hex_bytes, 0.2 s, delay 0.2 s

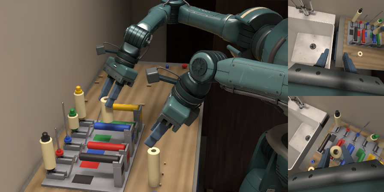R -125 559 1012, -46 84 -28, -52 0 85, 35. L 12 484 714, -52 84 14, 27 0 96, 44. Base. Camera 807, -1 48 88, 100 2 0

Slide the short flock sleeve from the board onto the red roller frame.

8F4862871710811996BD1800800800800800800999800800800
